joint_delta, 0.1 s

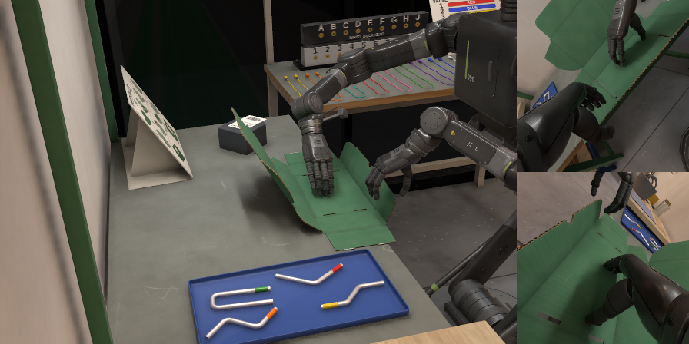R joints 70 28 -81 76 101 -56 -52, 504 -45 865, 2 3 -100, 3 100 3, 96, tips 15 -13 122, 21 106 124, 4 107 125, -13 107 122, -28 104 102. L joints 40 52 -49 131 40 -78 43, 393 162 920, 1 0 -100, -93 36 -1, 49, tips 15 -15 124, 21 -79 125, 4 -80 125, -12 -80 121, -28 -82 109. Torso joints 319. Base. Camera 958 1402 1646, -16 -88 -44, -98 21 -6

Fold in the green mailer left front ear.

R490492493486498498490493t497506502i500500500m501497502r500500500l500500500 L512470492427499529463501t500500500i501500500m500500500r500500500l500500500 B500500500
